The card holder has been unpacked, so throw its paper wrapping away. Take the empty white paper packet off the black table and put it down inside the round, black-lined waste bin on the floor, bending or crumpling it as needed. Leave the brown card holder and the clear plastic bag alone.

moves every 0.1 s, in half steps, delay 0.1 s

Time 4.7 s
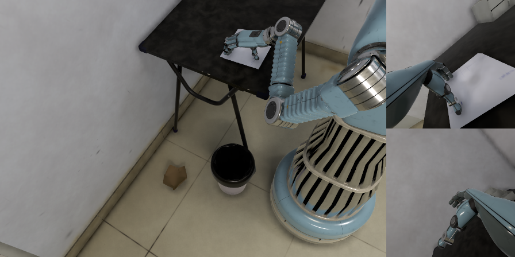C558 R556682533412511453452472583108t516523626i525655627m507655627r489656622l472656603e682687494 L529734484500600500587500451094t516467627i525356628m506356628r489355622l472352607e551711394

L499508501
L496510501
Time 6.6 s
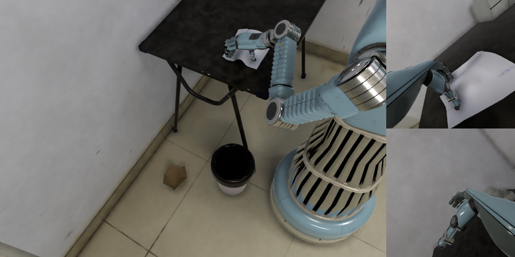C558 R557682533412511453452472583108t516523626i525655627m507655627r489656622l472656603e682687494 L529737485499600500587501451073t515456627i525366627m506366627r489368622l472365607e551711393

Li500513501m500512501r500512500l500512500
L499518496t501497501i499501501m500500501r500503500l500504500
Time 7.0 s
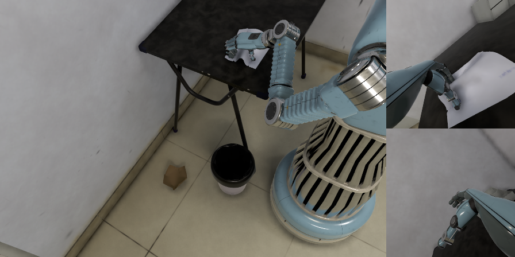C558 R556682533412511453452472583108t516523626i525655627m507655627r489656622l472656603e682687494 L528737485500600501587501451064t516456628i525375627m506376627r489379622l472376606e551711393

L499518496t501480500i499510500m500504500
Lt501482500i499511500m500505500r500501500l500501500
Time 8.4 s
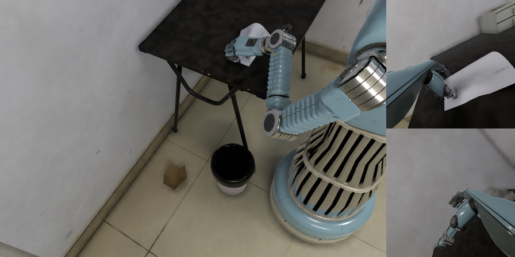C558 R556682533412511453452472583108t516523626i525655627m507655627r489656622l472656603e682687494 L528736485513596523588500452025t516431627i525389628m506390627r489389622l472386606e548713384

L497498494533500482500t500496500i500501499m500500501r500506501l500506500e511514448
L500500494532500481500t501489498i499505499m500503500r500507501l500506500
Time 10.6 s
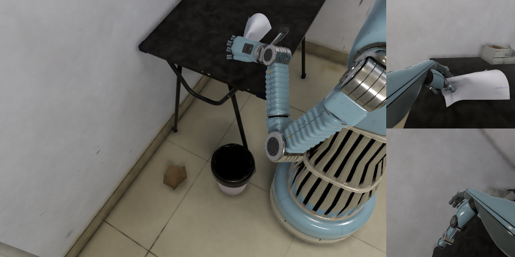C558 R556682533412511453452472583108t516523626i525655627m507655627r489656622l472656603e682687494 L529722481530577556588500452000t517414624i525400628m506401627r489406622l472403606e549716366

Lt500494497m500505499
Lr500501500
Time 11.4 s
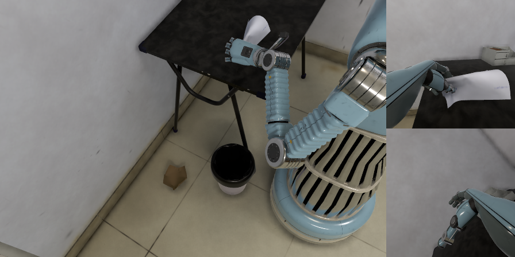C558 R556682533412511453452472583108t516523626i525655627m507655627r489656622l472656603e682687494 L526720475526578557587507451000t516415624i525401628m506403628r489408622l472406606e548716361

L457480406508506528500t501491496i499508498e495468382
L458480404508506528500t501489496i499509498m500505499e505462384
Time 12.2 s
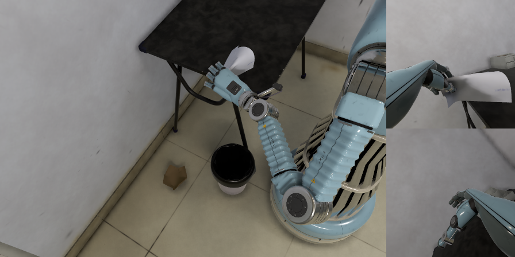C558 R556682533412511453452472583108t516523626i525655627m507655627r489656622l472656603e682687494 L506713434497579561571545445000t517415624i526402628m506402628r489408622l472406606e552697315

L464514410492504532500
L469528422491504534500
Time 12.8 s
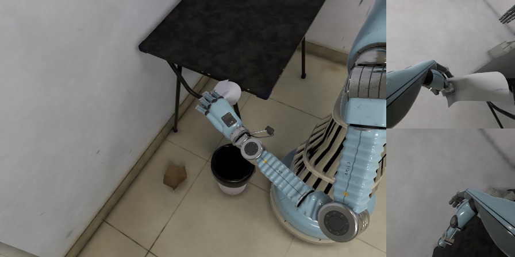C558 R556682533412511453452472583108t516523626i525655627m507655627r489656622l472656603e682687494 L496724411470579553547560436000t517414624i525401628m506403627r489409622l472406606e571696305

L511590492477502528500
L516596499474502525500
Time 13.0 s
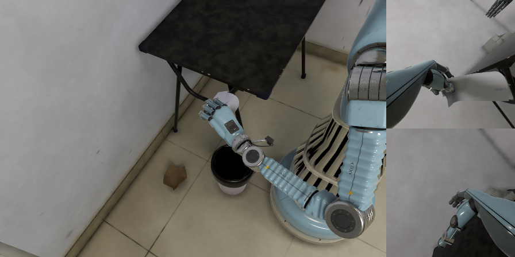C558 R556682533412511453452472583108t516523626i525655627m507655627r489656622l472656603e682687494 L497731410464579549541560432000t517414624i525401628m506403627r489409622l472406606e577702309

L518600505471504522500t501486493i498512496m500507498e533538546
L518602507471504519500t501484493i498513496e529536547
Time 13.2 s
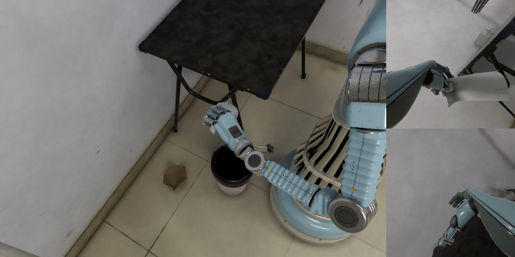C558 R556682533412511453452472583108t516523626i525655627m507655627r489656622l472656603e682687494 L499744409454580539533556424000t517414624i525401628m506403627r489409622l472406606e582706314

L518602510470502518500
L518600510470502515500
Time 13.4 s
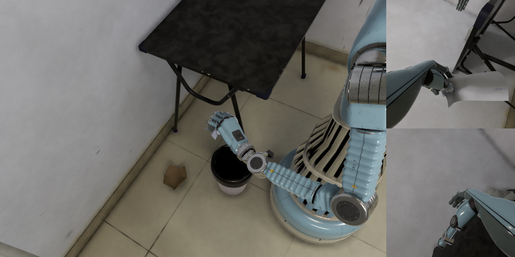C558 R556682533412511453452472583108t516523626i525655627m507655627r489656622l472656603e682687494 L500756410449580532528550418000t517414624i525401628m506403628r489409622l472406606e586711320

L517580509474502511500t501484492i497514495m500508497l501501500
L513556507481502507500
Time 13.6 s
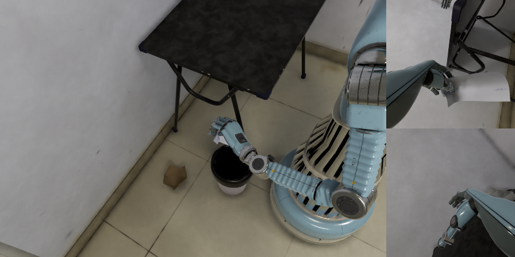C558 R556682533412511453452472583108t516523626i525655627m507655627r489656622l472656603e682688494 L502766411444580523524543413000t517414624i525401628m506403628r489409622l472406606e588714325

L507530502
L503510500497500500500
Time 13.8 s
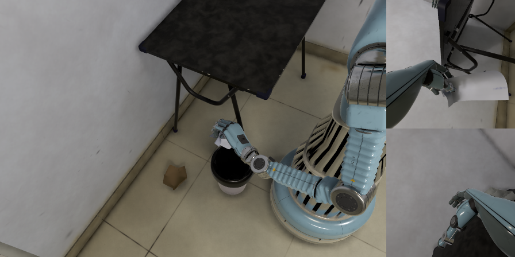C558 R556682533412511453452472583108t516523626i525655627m507655627r489656622l472656603e682688494 L503771411442579519523538410000t516414624i525401628m506403627r489409622l473407606e588715328

Lt501486493i498514496m500508498
Lt501490495i499511496m500506498
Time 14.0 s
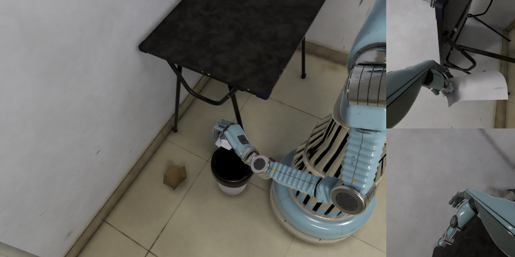C558 R556682533412511453452472583108t516523626i525655627m507655627r489656622l472656603e682687494 L503772411442579519523538410000t516414624i524401628m506403627r489409622l473407606e589716328

Lt501493497i499509497m500505499
hold
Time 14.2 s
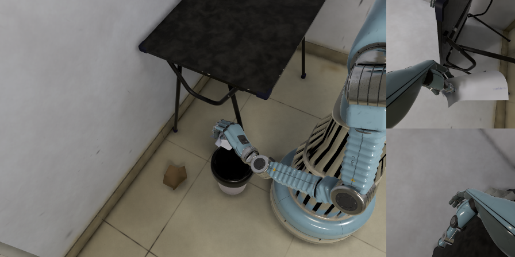C558 R556682533412511453452472583108t516523626i525655627m507655627r489656622l472656603e682687494 L503772411442580519523538410000t517415624i525401628m506403628r489409622l473407606e589716328

hold
R500498500 L499502499
L499506499e496504496
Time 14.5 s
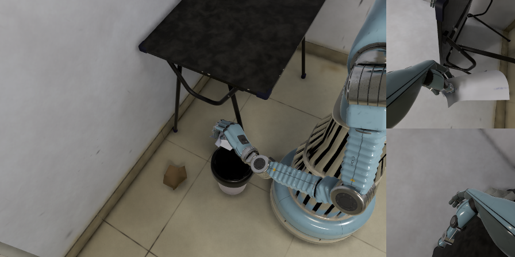C558 R556682533412511453452472583108t516523626i525655627m507655627r489656622l472656603e682687494 L503772411443580519523538410000t517415624i525402628m506403628r489409622l473407606e589716328

L500512500e493508493
Re503514500 L501516499e494512494
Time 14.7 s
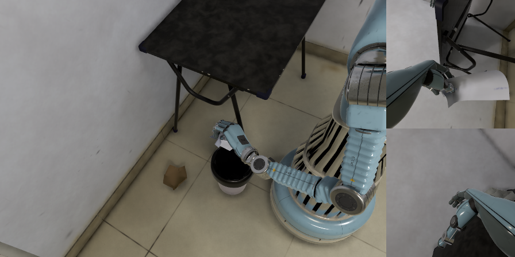C558 R556682533412511453452472583108t516523626i525655627m507655627r489656622l472656603e682688494 L503772411442580519523538410000t517415624i525402628m506403628r489409622l473407606e588716328

R501496499e503516500 L501520499e496516496
R501496499e501520501 L500524500e496520496
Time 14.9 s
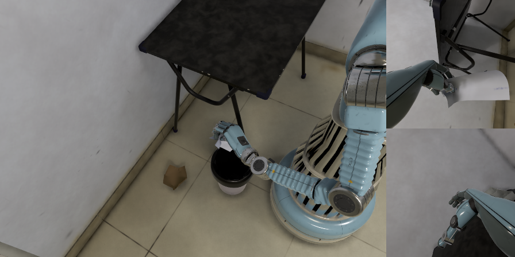C558 R556682533412511453452472583108t516523626i525655627m507655627r489656622l472656603e682689494 L503774411443580519523538410000t517415624i525402628m506403628r489409622l473407606e588717327

Re501524501 L500528500e494526497
Re499528501 L500530500e497528497
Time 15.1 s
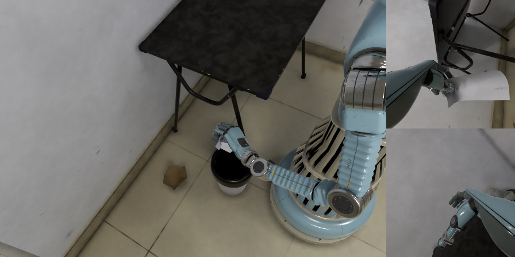C558 R556682533412511453452472583108t516523626i525655627m507655627r489656622l472656603e682691494 L503777411443580519523538410000t517415624i525402628m506403628r489409622l473407606e587720327

Re499530501 L500534500e496530498
Re498532504 L500538500e496532498
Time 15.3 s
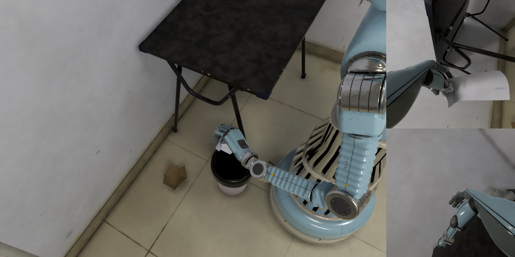C558 R556682533412511453452472583108t516523626i525655627m507655627r489656622l472656603e682694494 L503781411443580519523538410000t517415624i525402628m506403628r489409622l473407606e587723326

Re498534504 L500540500e496536498
Re497534506 L500540500e496536498
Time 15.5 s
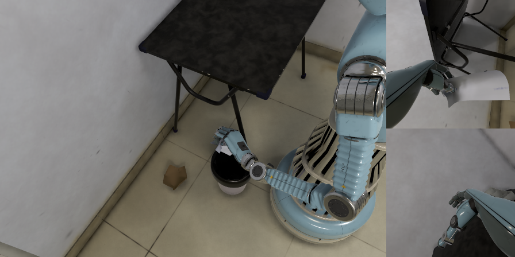C558 R556682533412511453452472583108t516523626i525655627m507655627r489656622l472656603e682698494 L503785411443580519523538410000t517415624i525402628m506403628r489409622l473407606e586726326

Re497534506 L499542499e497536500
Re497534506 L500544500e499538501
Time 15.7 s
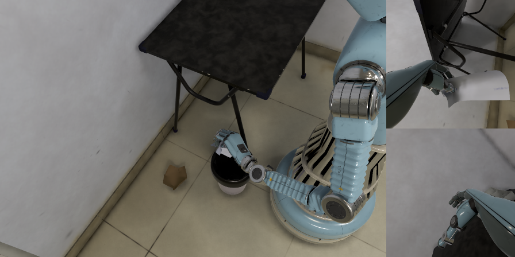C558 R556682533412511453452472583108t516523626i525655627m507655627r489656622l472656603e682701495 L503789411443580519523538410000t517415624i525402628m506403628r489409622l473407606e586730326

Re496534507 L500544500499500499500e499538501
Re496532507 L500542500e499538501
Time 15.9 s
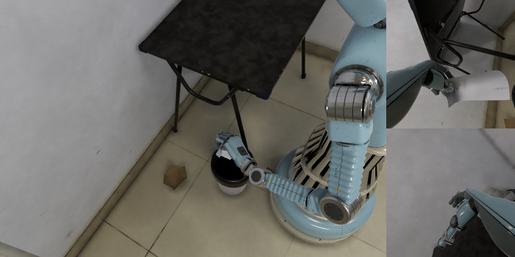C558 R556682533412511453452472583108t516523626i525655627m507655627r489656622l472656603e681705495 L503794411443580519523538410000t517415624i525402628m506403628r489409622l473407606e585735327

Re494530508 L500542500e499538501
Re494530508 L501544499e497538503
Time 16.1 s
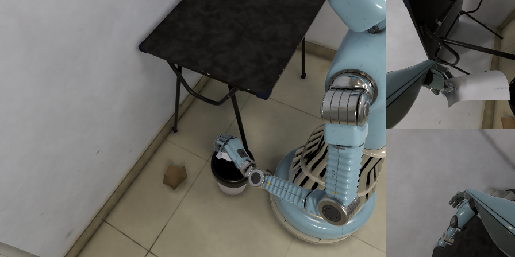C558 R556682533412512453452472583108t516523626i525655627m507655627r489656622l472656603e681709496 L503798411443580518523537410000t517415624i525402628m506403628r489409622l473407606e585739327

Re494528508 L500542500e496536501
Re496526510 L500538500e496534501
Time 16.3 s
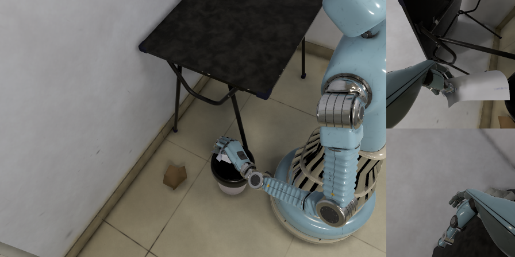C558 R556682533412512453452472583108t516523626i525655627m507655627r489656622l472656603e681712497 L503803411443580518523537410000t517415624i525402628m506403628r489409622l473407606e585743327

Re496524510 L500536500e497534500
Re496524510 L500534500e499534499
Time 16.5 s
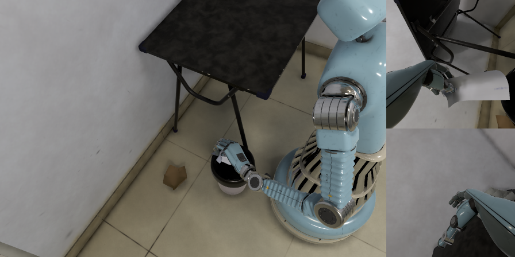C558 R556682533412512453452472583108t516523626i525655627m507655627r489656622l472656603e680714498 L503808411443580518523537410000t517415624i525402628m506403628r489409622l473407606e584747327

Re494524511 L500532500e497532497
R500500500e496520510 L500528500e497528497
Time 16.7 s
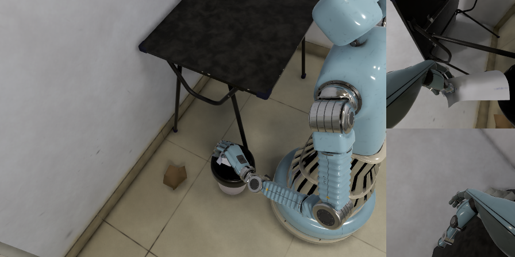C558 R556682533412512453452472583108t516523626i525655627m507655627r489656622l472656603e680717500 L503812411443580518523537410000t517415624i525402628m506403628r489409622l473407606e584750327

Re497514506 L500522500501500501500e499522499
Re497510506 L500520500e497518500
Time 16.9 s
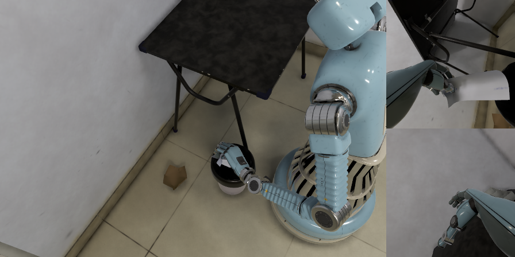C558 R556682533412512453452472583108t516523626i525655627m507655627r489656622l472656603e679719501 L503815411443580518523537410000t517415624i525402628m506403628r489409622l473407606e584754327

R499502499 L500516500e499514501
L500512500e499510501
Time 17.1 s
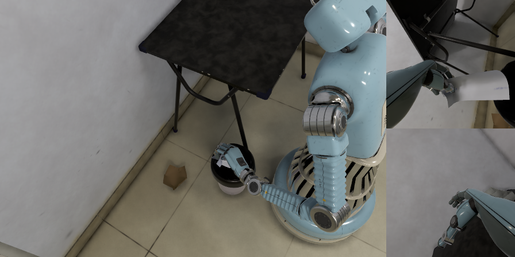C558 R556682533412511453452472583108t516523626i525655627m507655627r489656622l472656603e679720501 L503818411443580519523537410000t517415624i525402628m506403628r489409622l473407606e583755326

L500506500e497506500
Le499502499
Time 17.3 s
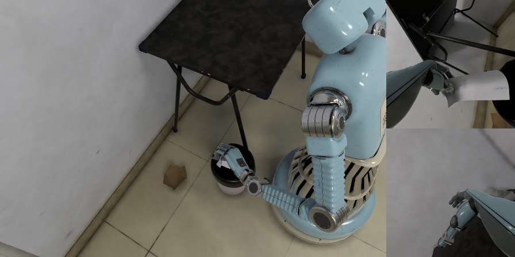C558 R556682533412511453452472583108t516523626i525655627m507655627r489656622l472656603e679721502 L503819411443580519523537410000t517415624i525402628m506403628r489409622l473407606e583757327

hold
hold
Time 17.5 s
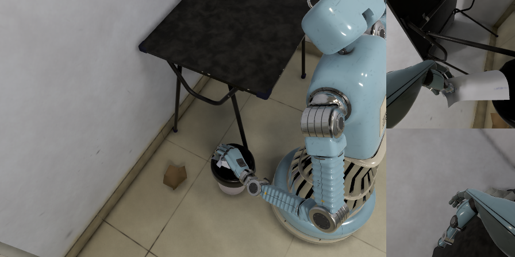C558 R556682533412511453452472583108t516523626i525655627m507655627r489656622l472656603e679721502 L503819411443580519523537410000t517415624i525402628m506403628r489409622l473407606e583757326

hold
L501516507496500501500
L502534517492502500500
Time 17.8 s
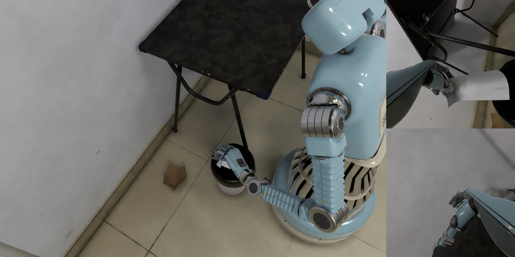C558 R556682533412511453452472583108t516523626i525655627m507655627r489656622l472656603e679721502 L503819411443580519523537410000t517415624i525402628m506403628r489409622l473407606e583757326

L505554526487502498500
L508568531483502500500t500491496
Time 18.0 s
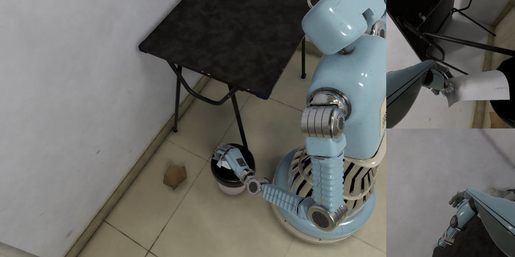C558 R556682533412511453452472583108t516523626i525655627m507655627r489656622l472656603e679721502 L503821412442580517522536409000t517415624i525402628m506403628r489409622l473407606e582758328

L511574534480504500500t501489495i498510497m500506498
L511574534482504498500t501488494i498511496
